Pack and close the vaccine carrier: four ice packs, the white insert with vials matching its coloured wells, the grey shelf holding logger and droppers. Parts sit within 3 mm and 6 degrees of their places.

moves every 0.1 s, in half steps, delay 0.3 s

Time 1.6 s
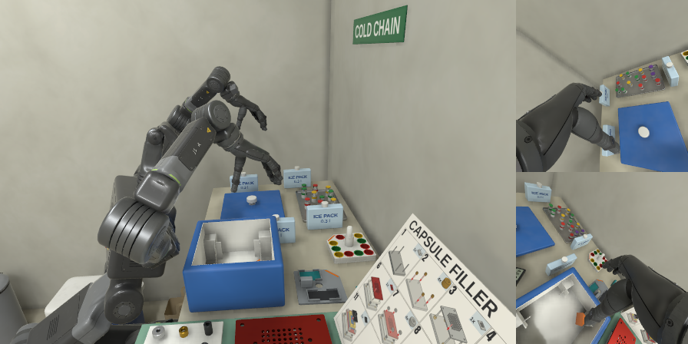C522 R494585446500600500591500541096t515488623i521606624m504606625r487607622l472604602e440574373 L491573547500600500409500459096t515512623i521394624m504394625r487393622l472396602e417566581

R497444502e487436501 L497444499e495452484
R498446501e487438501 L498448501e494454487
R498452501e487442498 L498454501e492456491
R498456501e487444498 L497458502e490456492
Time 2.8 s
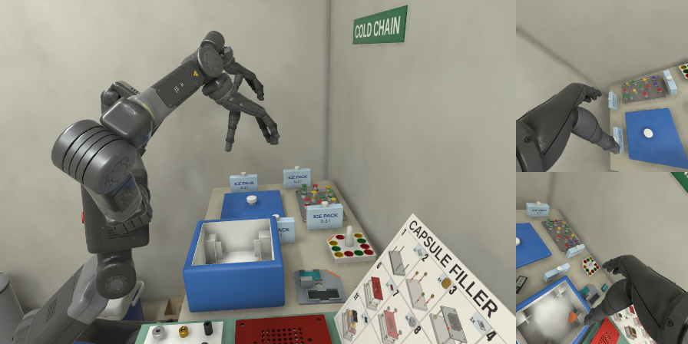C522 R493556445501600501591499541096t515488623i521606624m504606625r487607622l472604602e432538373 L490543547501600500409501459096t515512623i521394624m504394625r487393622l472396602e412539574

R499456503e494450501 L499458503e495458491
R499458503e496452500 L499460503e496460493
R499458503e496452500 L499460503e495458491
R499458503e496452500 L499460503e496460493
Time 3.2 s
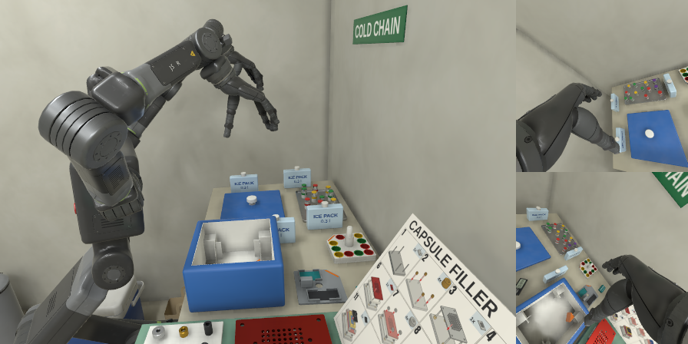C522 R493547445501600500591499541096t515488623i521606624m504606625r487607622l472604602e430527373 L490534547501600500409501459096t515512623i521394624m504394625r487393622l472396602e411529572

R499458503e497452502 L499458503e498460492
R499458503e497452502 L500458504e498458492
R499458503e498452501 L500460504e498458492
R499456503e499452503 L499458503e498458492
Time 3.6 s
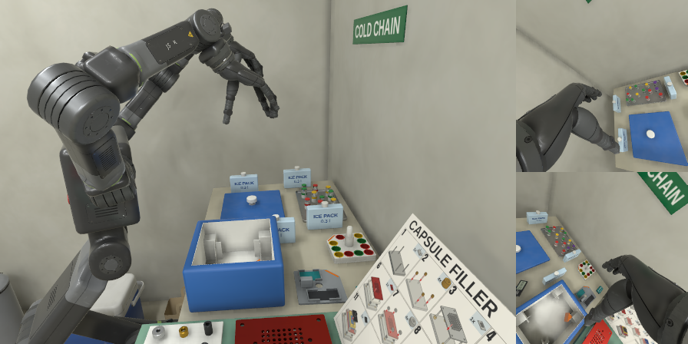C522 R494539446501600501591499541096t515488623i521606624m504606625r487607622l472604602e430517373 L491526547501600500409501459096t515512623i521394624m504394625r487393622l472396602e410521570

R500458504498500501500e501454502 L499460503e500460493
R499464503e503458501 L499466503498500501500e501464497
R499474503e501464497 L500474504e499468503
R499484503e501478497 L500486504e499480503
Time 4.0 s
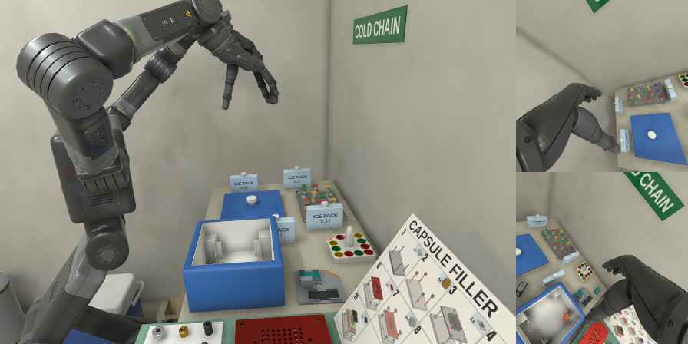C522 R494530446501600500591499541096t515488623i521606624m504606625r487607622l472604602e429507373 L491518547501600500409501459096t515512623i521394624m504394625r487393622l472396602e409512569

R499494503 Le501494502
hold
hold
hold
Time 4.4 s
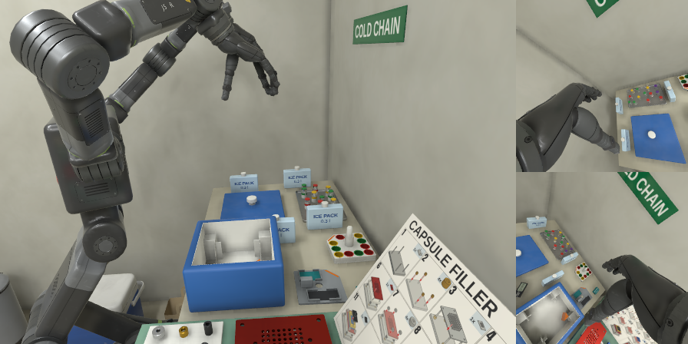C522 R494526446500600500591500541096t515488623i521606624m504606625r487607622l472604602e429499373 L492514547500600500409500459096t515512623i521394624m504394625r487393622l472396602e409506569

B501498498
B503490486
B506477468
B509467454
B510462448
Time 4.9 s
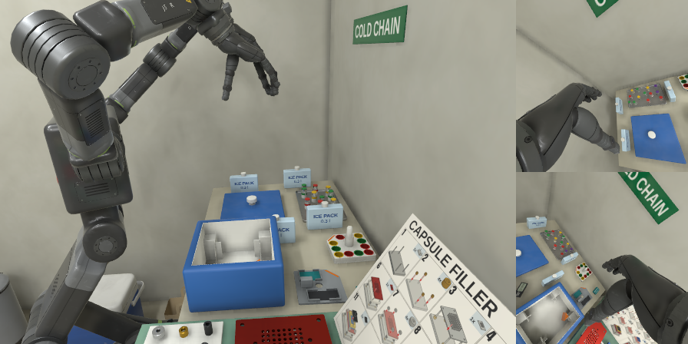C522 R494526446500600500591500541096t515488623i521606624m504606625r487607622l472604602e429499373 L492514547500600500409500459096t515512623i521394624m504394625r487393622l472396602e409506569

B509464452
B507474465
B503488484
hold
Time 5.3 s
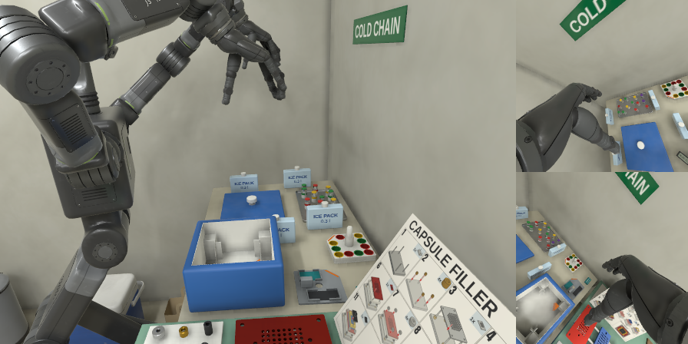C522 R498526421500600500596500529096t515488623i521606624m504606625r487607622l472604602e424500357 L508514522500600499404500471096t515512623i521394624m504394625r487393622l472396602e429506553

hold
hold
hold
hold
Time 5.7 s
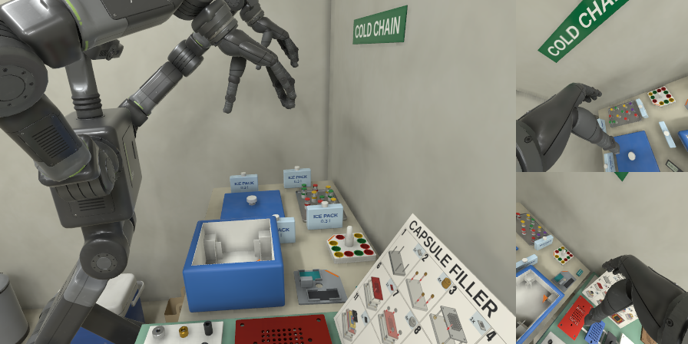C522 R499526406500600500597500523096t515488623i521606624m504606625r487607622l472604602e421498349 L515514506500600500403500477096t515512623i521394624m504394625r487393622l472396602e437506546

hold
hold
L494496509500500500500
hold
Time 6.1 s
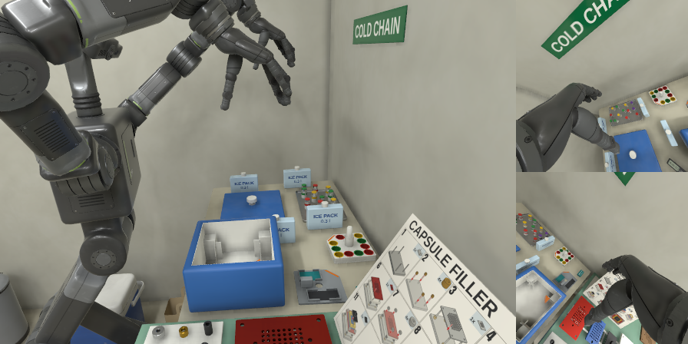C522 R498526408500600500597500523096t515488623i521606624m504606625r487607622l472604602e421499349 L515514508500600500403500477096t515512623i521394624m504394625r487393622l472396602e438506545

hold
hold
Li498500500m500512501r500507501l500501500
Li496500500m500543488r500533498l502518507
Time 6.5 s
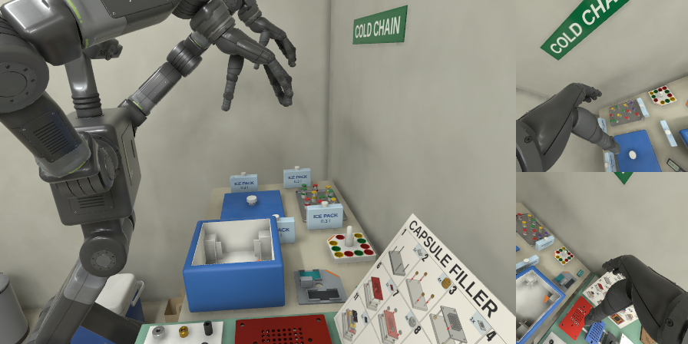C522 R498526408500600500597500523096t515488623i521606624m504606625r487607622l472604602e421499349 L515513508500600500403500477096t515512623i521394624m504394625r487393622l472396602e438506544

Li495500500m501558464r502561474l505549500
Lm502543455r502554453l507562474
Li498500500m502519466r504530452l505543455
Lr502507474l503514462
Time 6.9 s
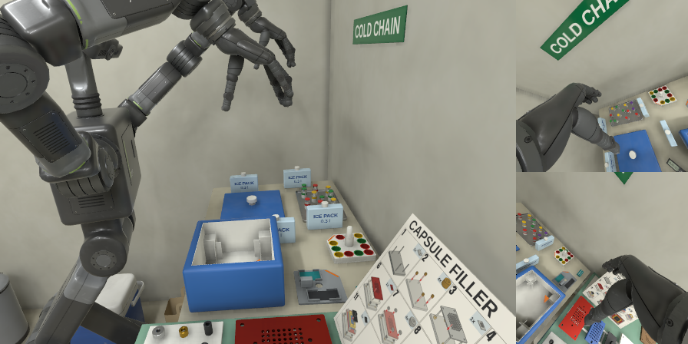C522 R499526408500600500597500523096t515488623i521606624m504606625r487607622l472604602e421499349 L515513508500600500403500477094t515512623i519394624m504412625r487405623l472401604e438506544

Lm500502493r500501492l501500480
Lm500500495r500500495
R498498501 L498500501m500500497r500499495l501500496
L502500499497500499500r500500498
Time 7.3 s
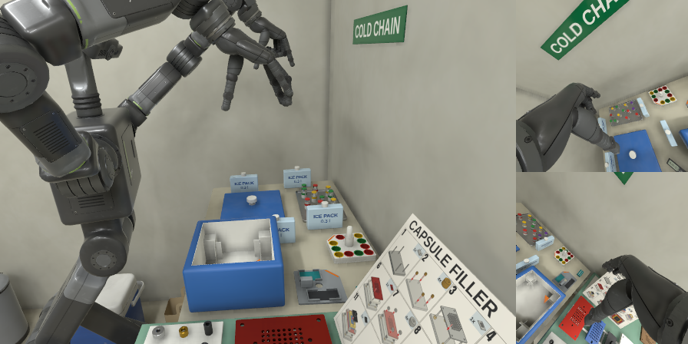C522 R498526408500600500597500523096t515488623i521606624m504606625r487607622l472604602e421499349 L515513508500600500403500477072t515512623i516395624m506456579r490460572l478462567e438506544

L506504494492502498500r500500499
L509508488486502497500
L515510482479504496500e501508509
L519512474472504496500e501506509
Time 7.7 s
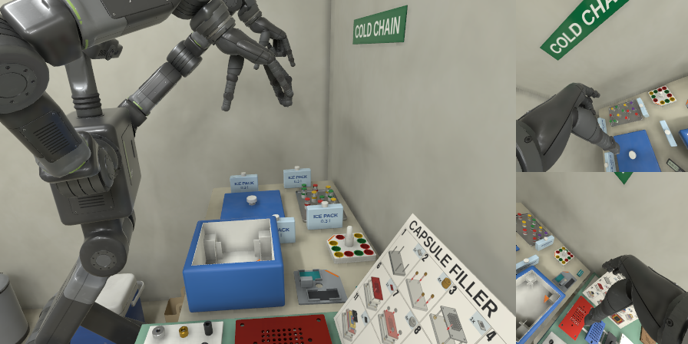C522 R498526408500600500597500523096t515488623i521606624m504606625r487607622l472604602e421499349 L515514507500600499403500477072t515512623i515394624m506456574r490460567l479461560e438506544

L522512468466504495500e503512512
L523512460459504495500e508518516
L525508457451502497500e506522517
L526504454442500498500e508526521
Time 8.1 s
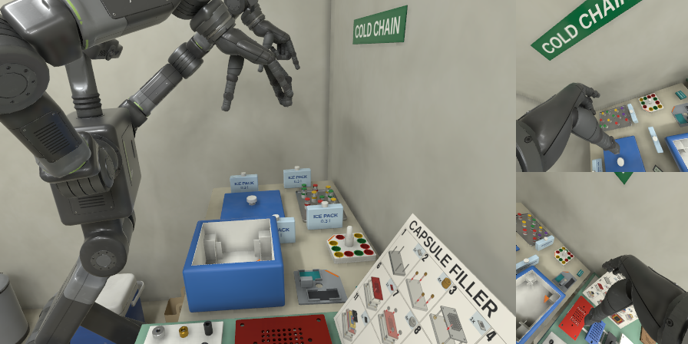C522 R498526408500600500597500523096t515488623i521606624m504606625r487607622l472604602e421499349 L518516502502599485402499479072t515512623i515394624m506456575r490460567l479461559e439508546

L527496456438498498500e506526522
L528490457430496501500e506530525
L529480463424492502500e506530525
L534472475417488506500e504532526
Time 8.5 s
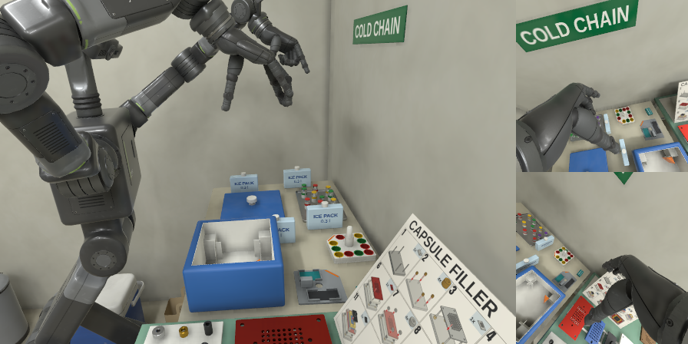C522 R498526408500600500597500523096t515488623i521606624m504606625r487607622l472604602e421499349 L524518491504588453402495482072t515512623i515394624m506456575r490460567l479461559e440512549

L536462490412486509500e504534526
L542456507407482513500e502536527
L548454532402476516500e503540528
L553458556399472519500e502542529
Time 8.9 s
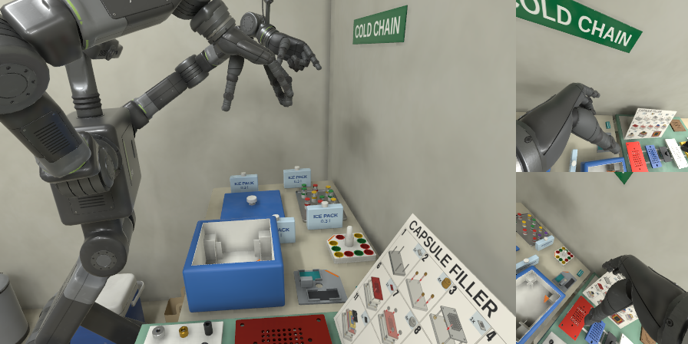C522 R499526408500600500597500523096t515488623i521606624m504606625r487607622l472604602e421499349 L531513482506552415403483483072t515512623i515394624m506456575r490460567l479461559e441518554

L558468584399470522500e499544529
L562482610397466523500e498542527
L564502635396462526500e495540526
L562526654396458526500
